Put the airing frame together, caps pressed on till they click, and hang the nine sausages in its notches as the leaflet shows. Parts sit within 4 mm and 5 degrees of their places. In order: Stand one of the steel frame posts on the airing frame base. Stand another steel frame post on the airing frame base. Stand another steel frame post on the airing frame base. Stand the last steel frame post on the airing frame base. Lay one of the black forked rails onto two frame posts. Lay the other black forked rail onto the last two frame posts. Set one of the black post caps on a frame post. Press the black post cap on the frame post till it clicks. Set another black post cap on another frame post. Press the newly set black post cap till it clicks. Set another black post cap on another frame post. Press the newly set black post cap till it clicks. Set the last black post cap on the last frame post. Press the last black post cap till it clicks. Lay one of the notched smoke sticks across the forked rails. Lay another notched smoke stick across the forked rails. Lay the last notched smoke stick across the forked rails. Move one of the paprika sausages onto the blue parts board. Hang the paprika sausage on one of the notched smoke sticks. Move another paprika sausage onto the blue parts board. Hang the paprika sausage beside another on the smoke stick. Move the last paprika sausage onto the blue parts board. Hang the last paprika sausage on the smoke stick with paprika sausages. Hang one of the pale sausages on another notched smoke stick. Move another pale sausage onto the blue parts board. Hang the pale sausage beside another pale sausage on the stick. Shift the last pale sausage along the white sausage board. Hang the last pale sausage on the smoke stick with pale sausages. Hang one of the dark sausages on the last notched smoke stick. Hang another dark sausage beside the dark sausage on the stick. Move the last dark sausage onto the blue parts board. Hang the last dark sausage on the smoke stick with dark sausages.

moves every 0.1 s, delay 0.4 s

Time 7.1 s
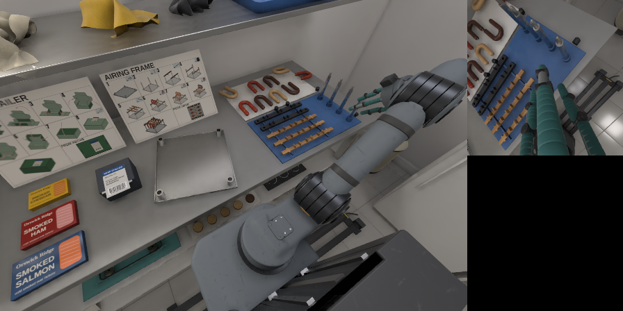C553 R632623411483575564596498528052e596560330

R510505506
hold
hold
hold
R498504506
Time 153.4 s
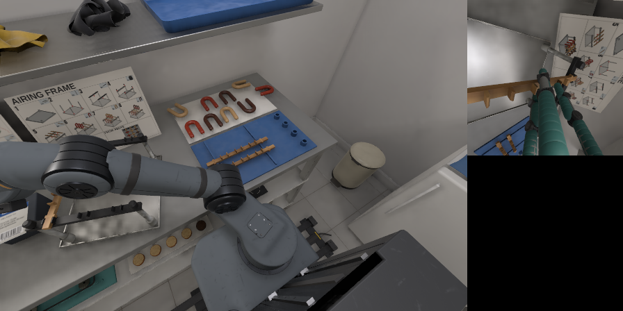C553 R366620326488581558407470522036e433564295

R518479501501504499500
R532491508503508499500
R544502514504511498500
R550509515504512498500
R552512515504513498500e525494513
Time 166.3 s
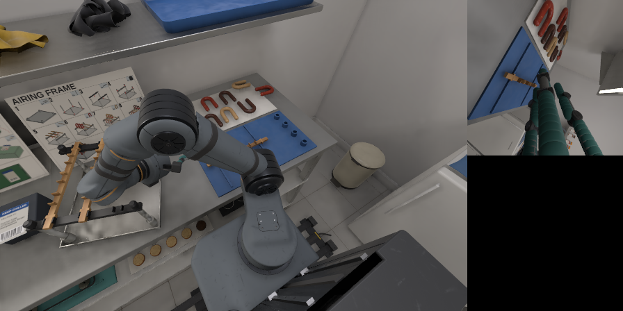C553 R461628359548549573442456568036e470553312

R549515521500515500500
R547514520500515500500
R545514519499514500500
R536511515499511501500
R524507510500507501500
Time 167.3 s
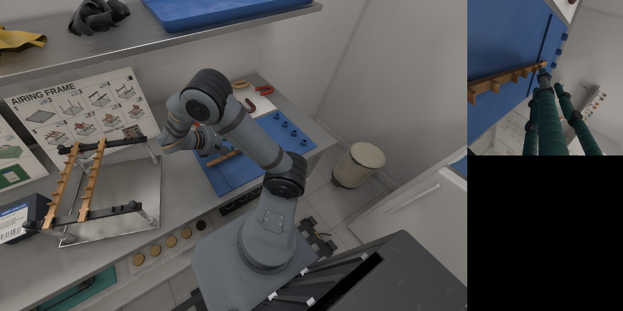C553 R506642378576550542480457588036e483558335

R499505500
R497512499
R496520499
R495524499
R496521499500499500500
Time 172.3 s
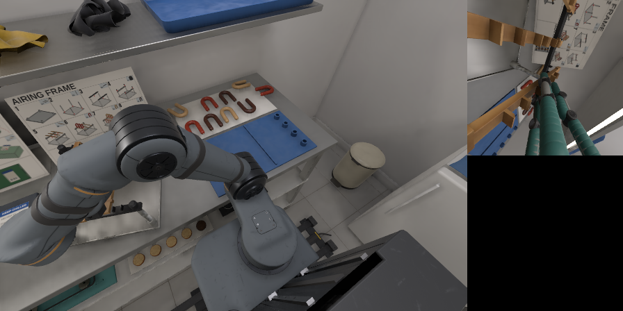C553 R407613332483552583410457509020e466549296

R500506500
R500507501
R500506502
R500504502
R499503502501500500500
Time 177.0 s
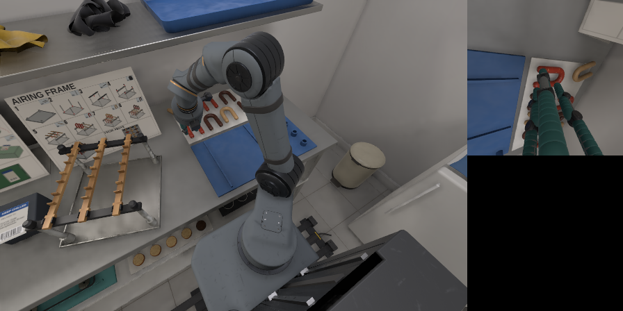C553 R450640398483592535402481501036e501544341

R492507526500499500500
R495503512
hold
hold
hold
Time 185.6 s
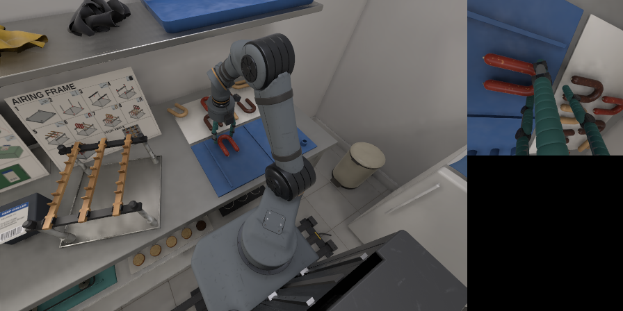C553 R482650396491598517400491500074e516544343

R461471481507503503500
R459470480508503502500
R459469479508503503500
R460470478507504503500
R460470478507503503500
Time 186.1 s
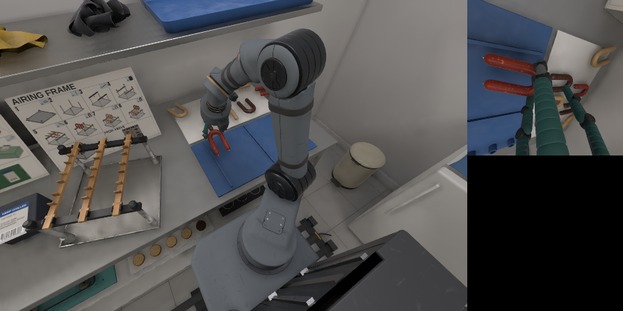C553 R469636389481591538402480500074e520537327

R460469478507503503500
R460469477508503503500
R461469476508503502500
R462469476508503502500
R462468475508503503500
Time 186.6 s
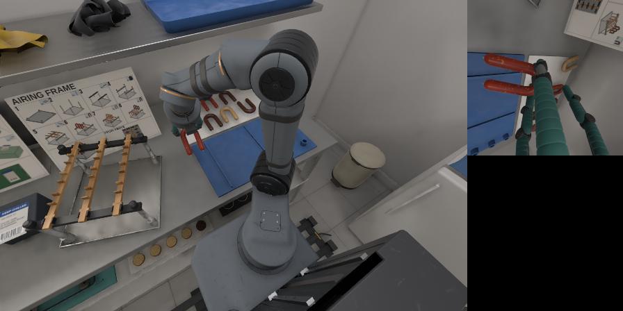C553 R449620378480584551403475502074e516536322

R462468475508503503500
R462469475508503503500
R459473477508503503500e458507488
R456478479509503503500
R452485482509503503500
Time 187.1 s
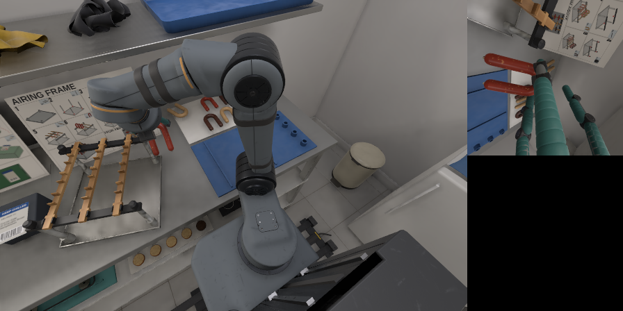C553 R425600363479573565405469504074e499536318

R448490483510503503500
R447494483510503503500
R447496484510503503500
R447496484510503503500
R447497484510502504500
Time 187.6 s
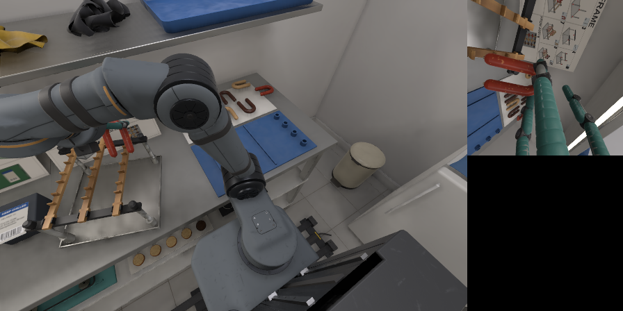C553 R403589352479563575407463506074e479540311

R450499484510502504500
R457503486508502503500
R471513492505501502500
R486525498
R496537501e495517503
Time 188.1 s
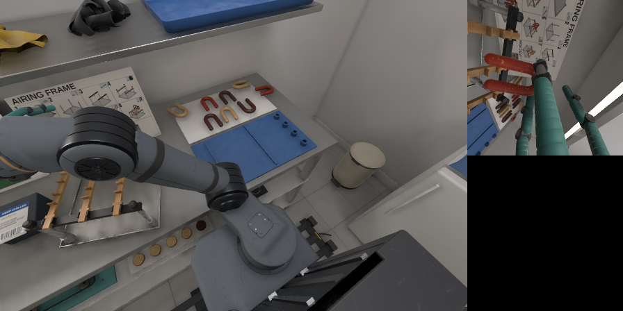C553 R372587342483546587410456505074e442554293

R500543501
R500537500
R501526499
R502514499
hold
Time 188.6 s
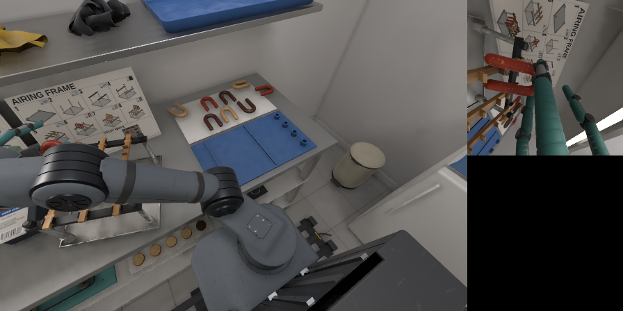C553 R363602340483541590411454504074e432565290

R500500501
hold
R500500500
R500502500
R500504500
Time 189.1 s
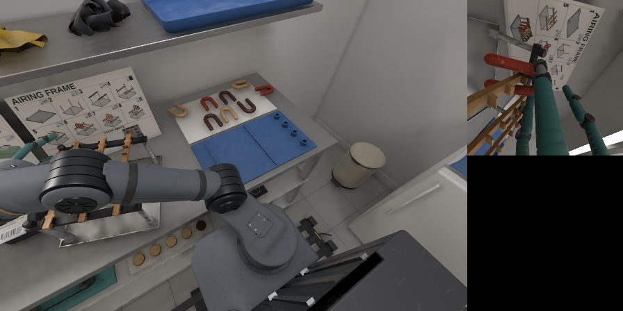C553 R364610340483542589411454504074e432567290

R500508500
R500510500501500501500
R500509500
R500506500500500500500
hold
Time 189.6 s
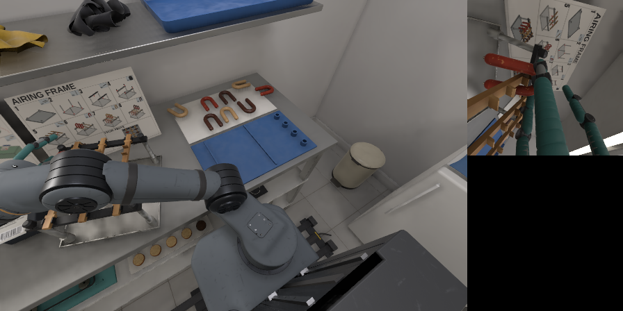C553 R363611340483542589411454504074e432568290

hold
R500500500
hold
R500500500500500500510
R500500500500500500508
hold
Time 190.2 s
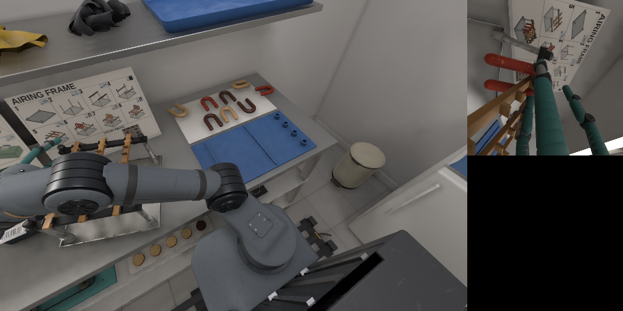C553 R364614340483541589411454504074e431569290

hold
R500499499
R501495496
R503489493
R511482492
R521476494
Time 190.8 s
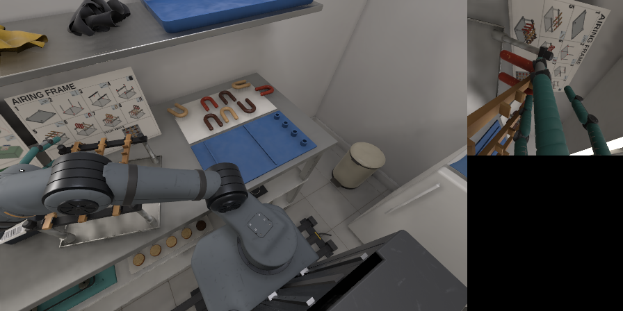C553 R364614340483541589411454504082e431569290

R534473502
R543472508
R546472511
R545473510
R536479508e531484512
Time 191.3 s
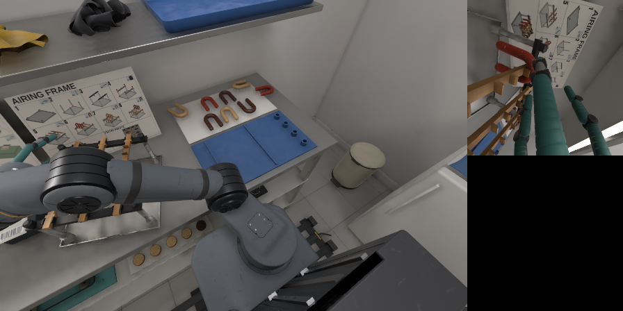C553 R370605337482541589411454503082e440560291

R524486506
R512494504
R503499501
hold
hold
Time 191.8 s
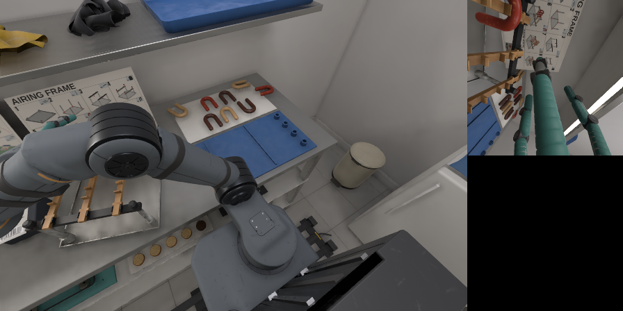C553 R392592341481541589412453503082e460548298

R489505498
R475511496
R461518493499500499500
R453522491
R453523492499499499500
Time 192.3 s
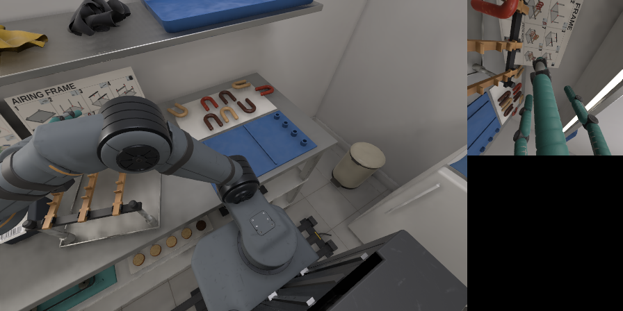C553 R394591342482541589411454504082e460548298

R458523493499499500500
R470525496
R481526500
R490522506
R495517510
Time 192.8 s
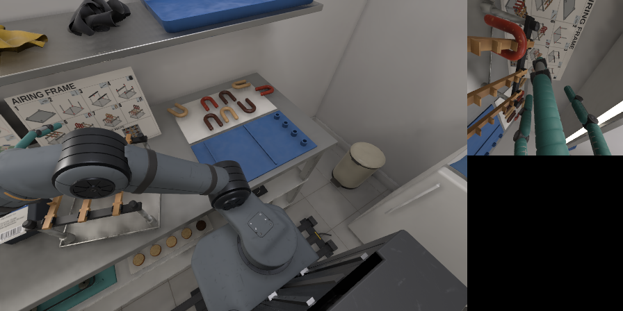C553 R372602338484544589410456506082e436562290

R498513511499499500500
R498509508
R499504504
hold
hold
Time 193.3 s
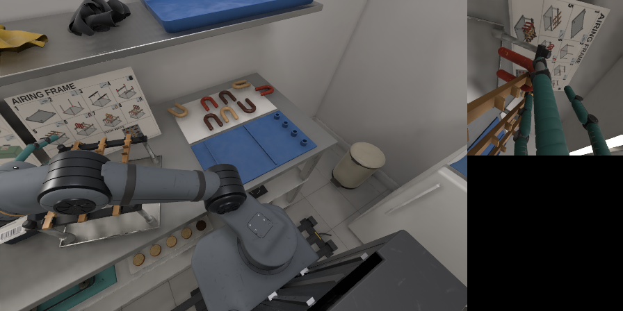C553 R364614341484543589411455505082e431569291

hold
R500500500500500500490
hold
hold
hold
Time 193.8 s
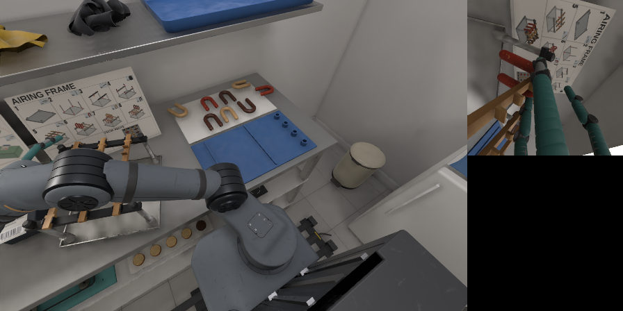C553 R363615342483544588411455505082e431569292

R500497500
R500494500
R500492500500500500496e502499501
R500492500e501501501
hold
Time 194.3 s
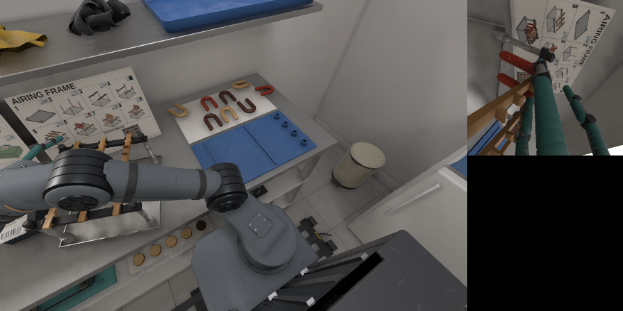C553 R363615342483544588411455505075e431569292

hold
hold
hold
hold
R500500500498499500500
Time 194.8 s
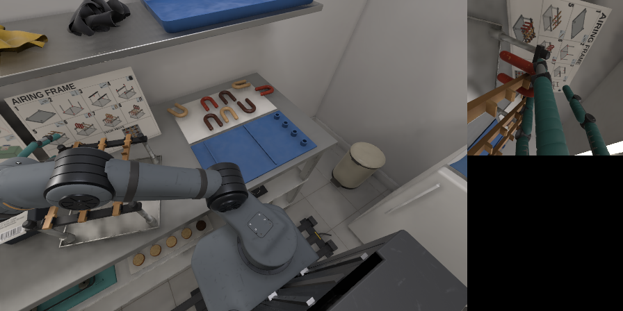C553 R363612342483544588411455505075e431569292

R500502500497499500500
R500504501496499499500
R499506500496498499500
R500506500497499500500
R501505500
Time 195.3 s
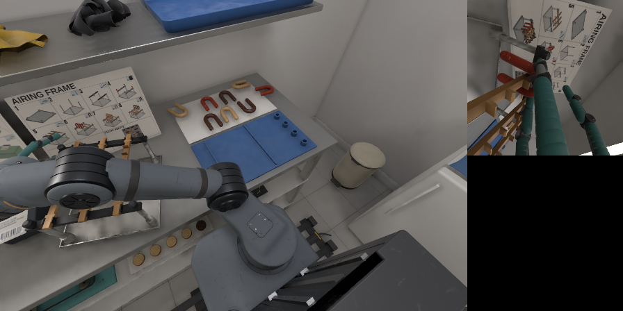C553 R363612342483545587411456505075e432568292

R500504500
hold
R500500500
hold
R501500500500500500510
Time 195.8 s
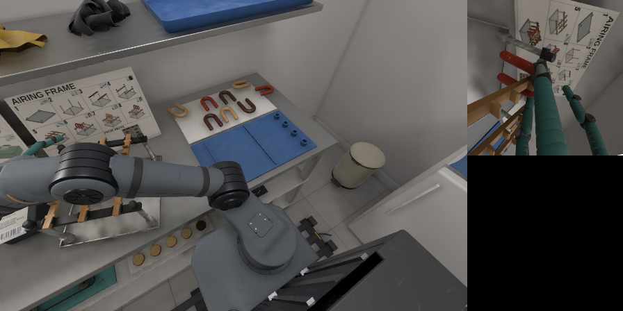C553 R363615342482549585410456506075e433568294

R500500500500500500507
hold
R500500500
R500499500
R501494497
R503489493
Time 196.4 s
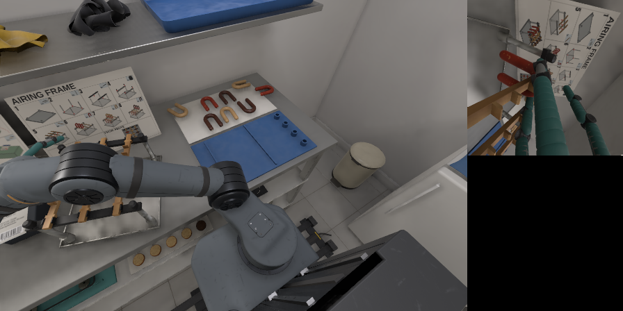C553 R363615342482550585410456506080e433568294

R511482492
R521475494
R533472502
R543473508
R547473511
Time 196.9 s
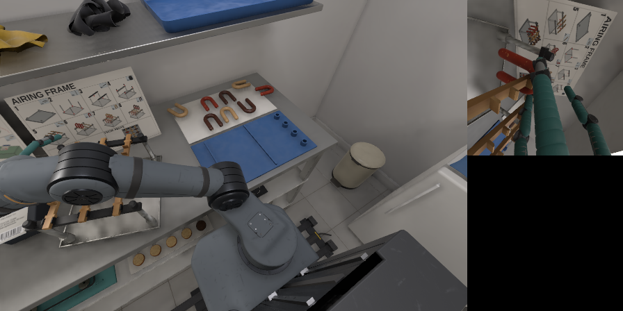C553 R364613341482550585410456506082e434567293

R545474510
R536479508
R524486505
R512494503
R503499501500501499500
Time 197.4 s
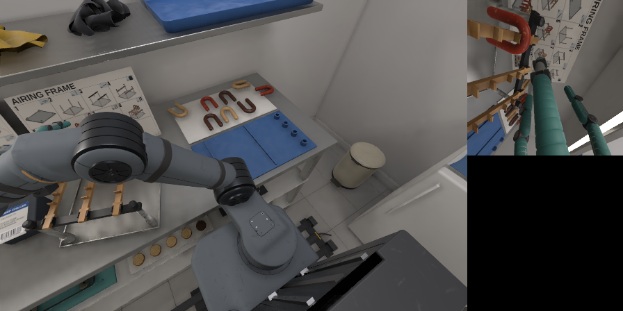C553 R385597343480549585410456505082e457549299

R500500500
hold
B500499500
B500495500
B500486500
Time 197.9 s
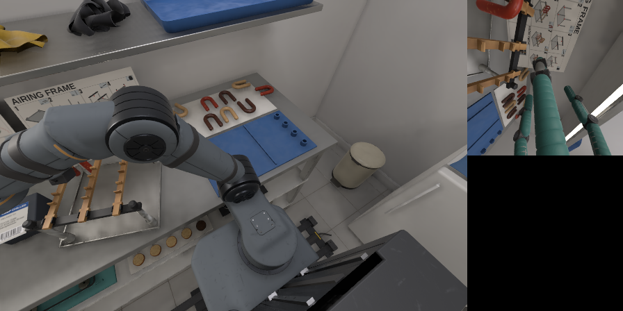C553 R394592344481550585410456506082e463546301

B499476500
B499467500
R502499501 B500459500
B500452500
B500445500
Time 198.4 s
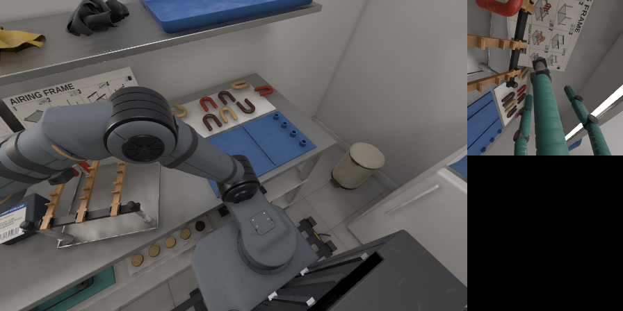C553 R394592345482550585410457506082e465546302

B500440501
B499436501
B499435500
B500434500
B500434500
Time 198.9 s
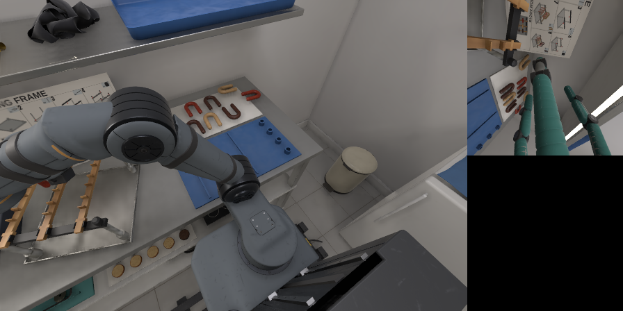C553 R394592345482550585410457506082e466546303

B499436500
B499439500
B500444500
B500450500
B500457500
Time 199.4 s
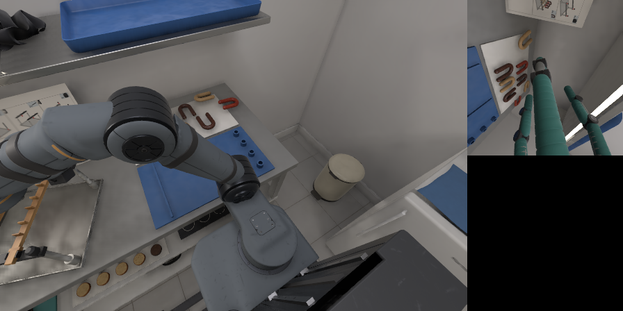C553 R394592345482550585410457506082e466546303

B500464501
B499473501
B499483500
B501493500
hold
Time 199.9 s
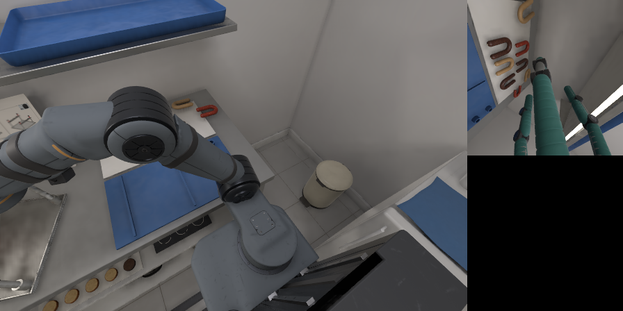C553 R394592345482550585410457506082e462546301

hold
hold
hold
hold
hold
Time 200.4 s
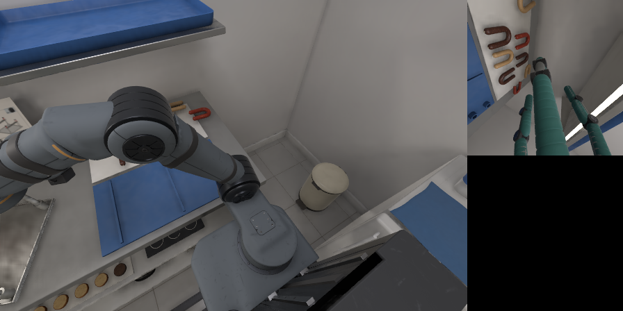C553 R394592345482550585410457506082e463546301

hold
hold
R501502505500501500500
R504510519498503498500
R510521540495507496500
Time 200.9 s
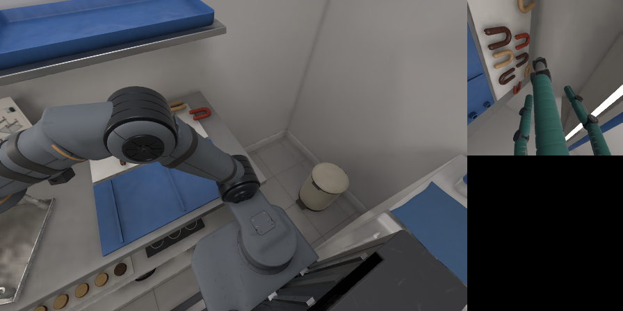C553 R394592345482550585410457506082e462546301

R518532562493512495500
R529543581490515495500e497516543
R542551593487517497500e503520555
R559556601485520499500e511519563
R573558601485521502500e521521568
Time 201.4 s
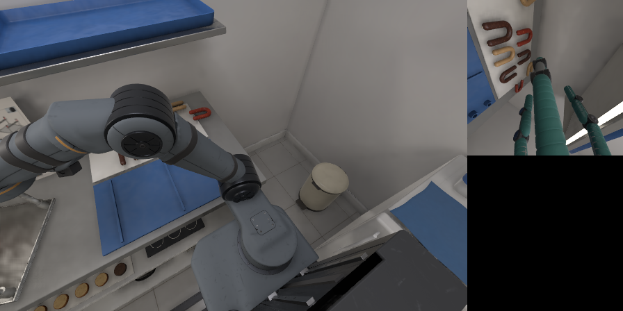C553 R397598357491554584409461516082e460548309

R582557594486521506500e532521568
R586552582488520508500e539519562
R582544567491517509500e542518553
R569535550494514508500e539515540
R551524533497510506500e530510526
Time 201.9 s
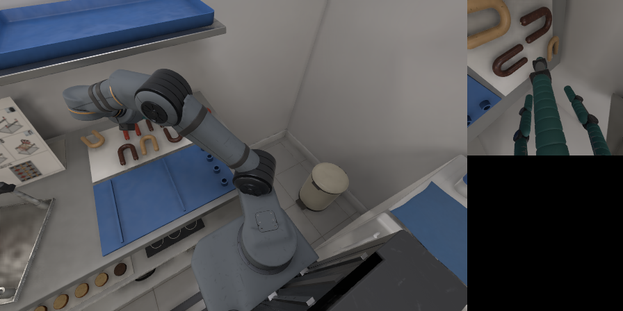C553 R428628409521573565422473556082e467560343

R527512516499505504500e519505512
R509503505
hold
hold
hold
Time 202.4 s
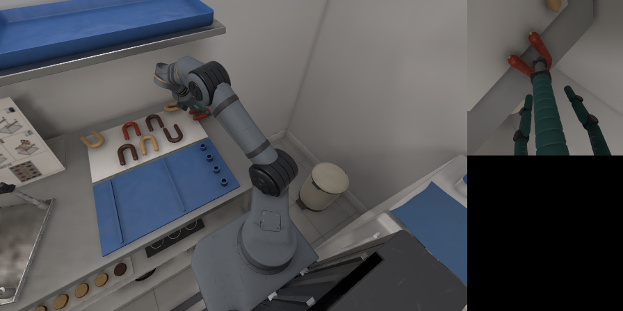C553 R464648438527584548444473579082e483568362

R500500500500500500460
R500500500500500500460
R500500500500500500460
R500500500500500500463
hold
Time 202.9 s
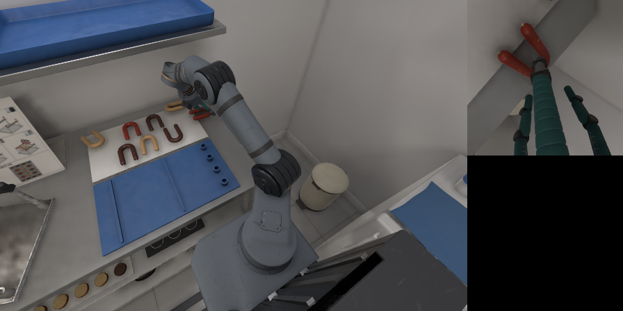C553 R465648438526584548445473579082e484568362

R500501500
R499504500
R499509500500501500500
R499515500
R499518501500501500500
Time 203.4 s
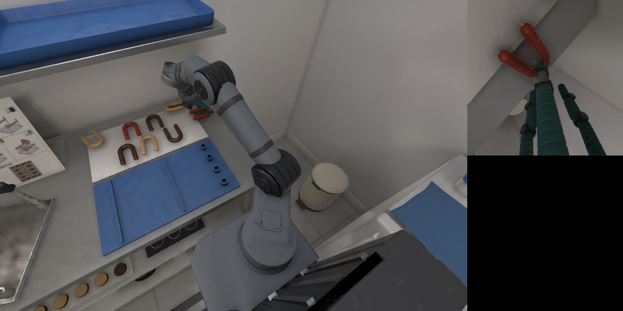C553 R465648438526584548445473579045e484568362

R499516501500502500500
R499511501
R499506500
hold
hold
